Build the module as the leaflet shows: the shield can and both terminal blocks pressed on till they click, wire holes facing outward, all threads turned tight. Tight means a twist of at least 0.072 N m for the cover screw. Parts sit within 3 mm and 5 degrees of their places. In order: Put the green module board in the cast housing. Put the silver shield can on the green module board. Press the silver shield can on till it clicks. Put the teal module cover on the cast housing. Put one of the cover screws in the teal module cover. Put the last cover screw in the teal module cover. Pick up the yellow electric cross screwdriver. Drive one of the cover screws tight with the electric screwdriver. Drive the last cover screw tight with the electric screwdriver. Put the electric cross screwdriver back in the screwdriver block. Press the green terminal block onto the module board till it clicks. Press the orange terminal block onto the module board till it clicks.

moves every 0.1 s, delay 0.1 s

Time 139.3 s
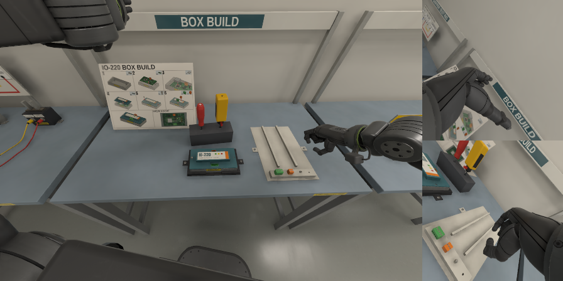C548 R585592324498599514467486593009t514524591i515555591m506536562r492534556l482533550e629547230 L463503364554501584584496446081t513510603i518411604m503411605r489410602l476412586e394510280

R509549485495499501500
R505535489
R502519493
hold
hold
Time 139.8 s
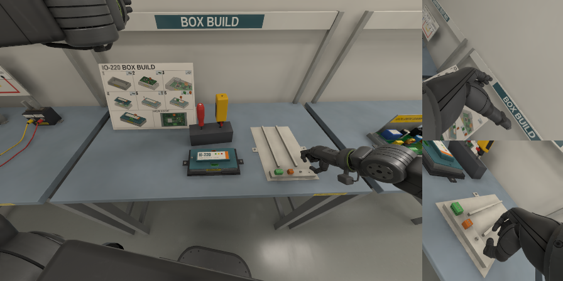C548 R589609319497600508466491593009t514524591i515555591m506536562r492534556l482533550e629552227 L463503364554501584584496446081t513510603i518411604m503411605r489410602l476412586e394510280

hold
hold
hold
hold
R498499500
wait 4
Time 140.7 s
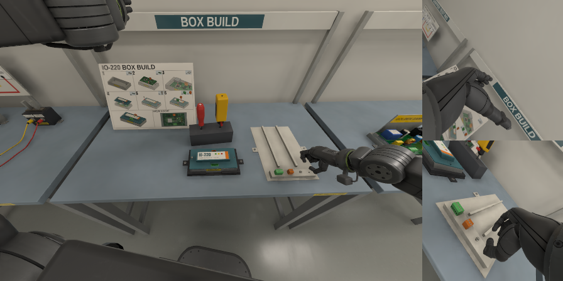C548 R588609319497600508466491593009t514524591i515555591m506536562r492534556l482533550e629552228 L463503364554501584584496446081t513510603i518411604m503411605r489410602l476412586e394510280

R495511497
R491522496e501500509
R491527496e500500511
R494523497
R498517498
R499510498
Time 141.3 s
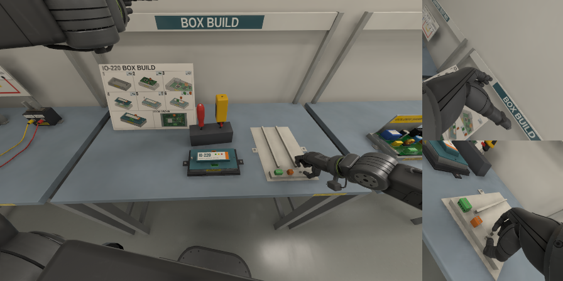C548 R586617318497600508466491593009t514524591i515555591m506536562r492534556l482533550e629552230 L463504364554501584584496446081t513510603i518411604m503411605r489410602l476412586e394510280

R500505499
hold
hold
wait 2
Rt500503500i500497500
Rt500505500i500495500
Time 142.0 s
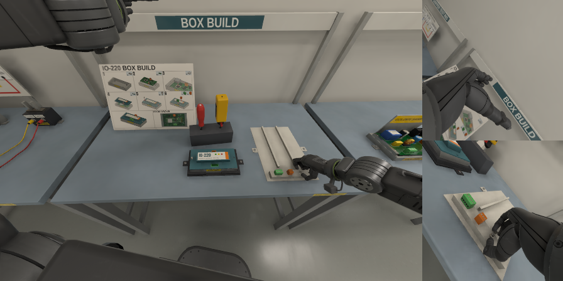C548 R586620318497600508466491593009t514525590i515555591m506536562r492534556l482533550e629553231 L463504364554501584584496446081t513510603i518411604m503411605r489410602l476412586e394510280

R499500499
Ri500495500
Rt500497500i500495500
Rt501496500i501495500
Rt500499500i500499499
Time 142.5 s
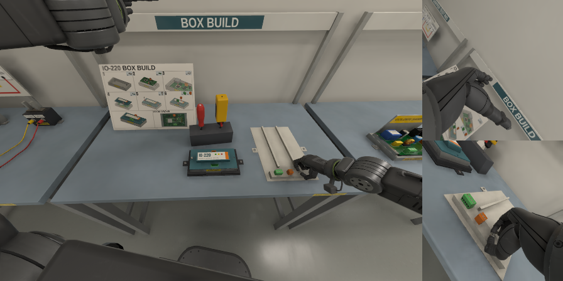C548 R586620318497600508466491593002t514528590i515548592m506536562r492534556l482533550e629553231 L463504364554501584584496446081t513510603i518411604m503411605r489410602l476412586e394510280

Rm499500499r500500499l500500499
Rt500503500i500500499m500500498r500500498l500500498
R500498499
R500497499m500500498r500500498
R500495500i500498500
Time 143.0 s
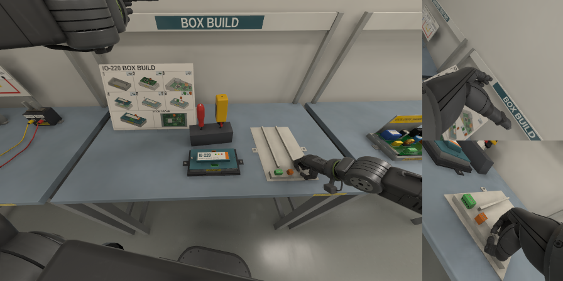C548 R586620318497600508466491593001t514528590i516547591m506536560r492534554l482533548e629553231 L463504364554501584584496446081t513510603i518411604m503411605r489410602l476412586e394510280

R499495500l501500499
R499496499
Rt500502499
hold
hold
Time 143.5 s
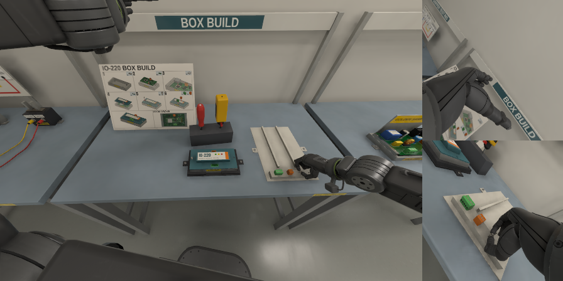C548 R586619318497600508466491593001t514528590i515547592m505536559r492534553l482533547e629553230 L463504364554501584584496446081t513510603i518411604m503411605r489410602l476412586e394510280

R500495500
R500491499
R500484499
R497479500
R486476503
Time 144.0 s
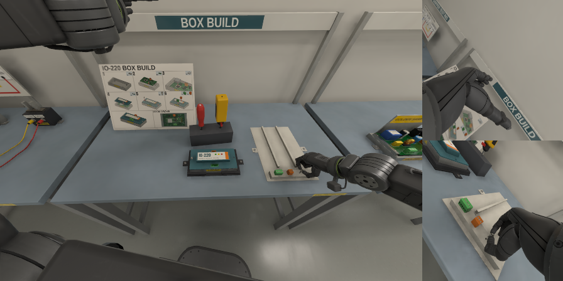C548 R586616318497600508466491593001t514528590i515547592m505536559r492534553l482533547e629552230 L463504364554501584584496446081t513510603i518411604m503411605r489410602l476412586e394510280

R472475506
R453475511e494486537
R437477515
R426481517
R421485518
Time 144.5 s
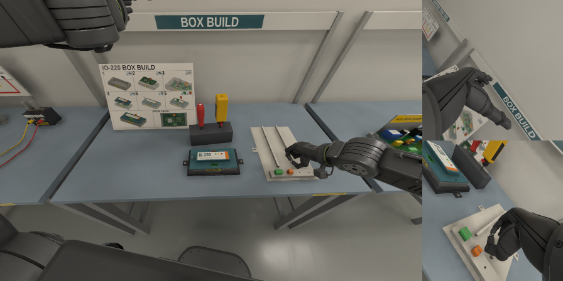C548 R570605322497600508466491593001t514528590i515547592m505536559r492534553l482533547e628548239 L463503364554501584584496446081t513510603i518411604m503411605r489410602l476412586e394510280

R419491518e466485577
R419495518
R424500517500499501500
R431504515
R444510512
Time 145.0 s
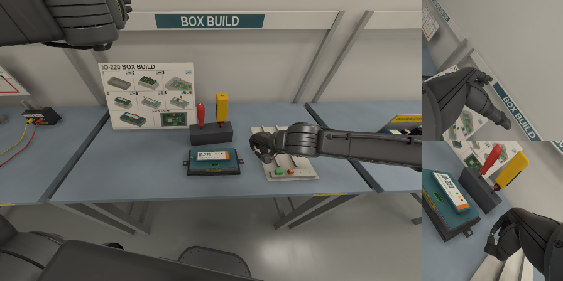C548 R539603331497600508465492593001t514528590i515547592m505536559r492534553l482533547e616542269 L463503364554501584584496446081t513510603i518411604m503411605r489410602l476412586e394510280

R458514509
R475517505
R488518502e488511512
R497516500t501501500i501498499
R500513499
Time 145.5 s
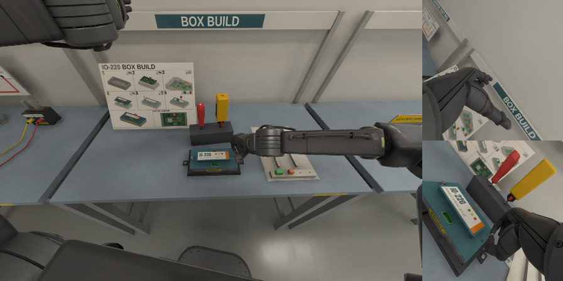C548 R525609334497600508465492593001t514528590i515547592m505536559r492534553l482533547e604546283 L463503363554501584584496446081t513510603i518411604m503411605r489410602l476412586e394510279

R501508499
hold
hold
hold
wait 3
R501500498
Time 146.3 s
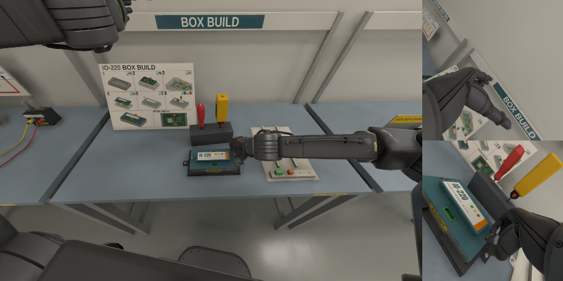C548 R525612334497600508465491593001t515528591i516546592m505536559r492534553l482533547e603549283 L463503363554501584584496446081t513510603i518411604m503411605r489410602l476412586e394510280

hold
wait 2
R501501499
R501502499500501500500
R501504499
R500504499
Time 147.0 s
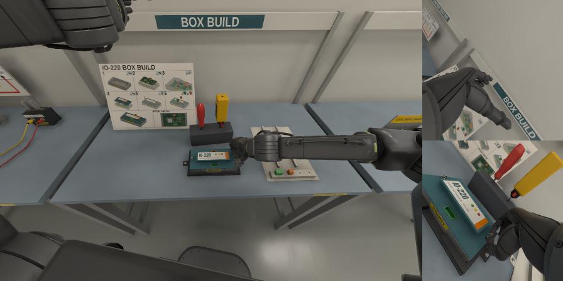C548 R526613334497600508465492593001t515528591i516546592m505536559r492534553l482533547e604549283 L463503363554501584584496446081t513510603i518411604m503411605r489410602l476412586e394510280

R500504499
R500503499
R500502499
hold
hold
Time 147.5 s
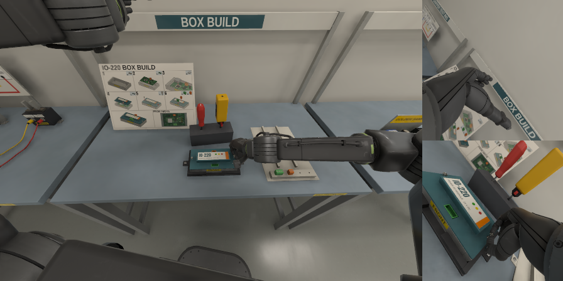C548 R526614334497600508466492594001t515528591i516546592m505536559r492534553l482533547e603550283 L463503363554501584584496446081t513510603i518411604m503411605r489410602l476412586e394510280

hold
R500501499
R500502499
hold
R501501499
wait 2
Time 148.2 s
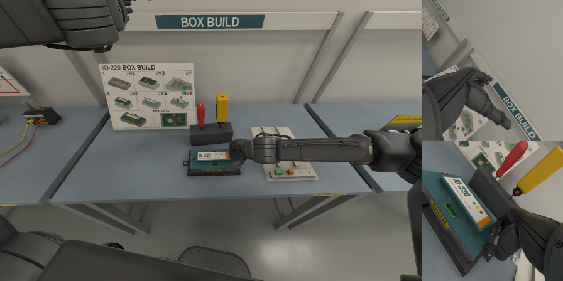C548 R525615334497600508466492594001t515528591i516546592m505536559r492534553l482533547e603551284 L463503363554501584584496446081t513510603i518411604m503411605r489410602l476412586e394510280

Rt500501500
Rt499500500i500499500
Rt500499500i500501500
Rt500498500i500502500
Rt501497500i500503500
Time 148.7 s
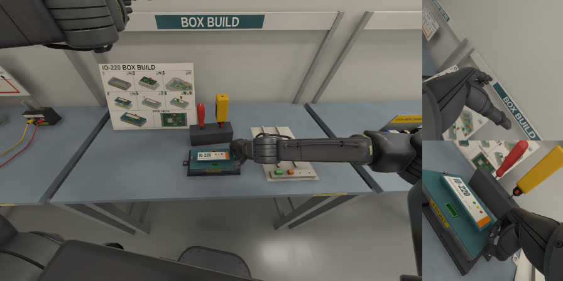C548 R526615334497600508466492594002t514527591i516547592m505536559r492534553l482533547e603551284 L463503363554501584584496446081t513510603i518411604m503411605r489410602l476412586e394510280

Rt500497500i500503500
Ri499506500m500500501r500500501l500500501
Rt500500499m500500502r500500502
Rt500501500i499503500
Ri499501500m500500502r500500502l500500502
